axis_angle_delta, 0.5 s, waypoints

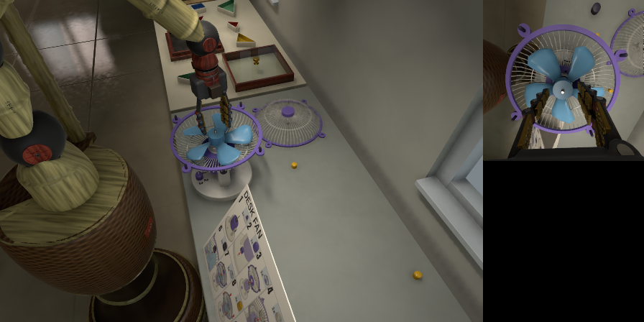R 389 260 1020, 0 0 -100, 81 59 0, 64. Base. Camera 569 -473 1684, -9 66 -75, 100 9 -5

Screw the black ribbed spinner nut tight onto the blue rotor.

position: -1.3 10.1 1.8; rotation: 0.00 0.00 1.00 41.2; gripper: 5.4
base: 0.0 0.0 0.0
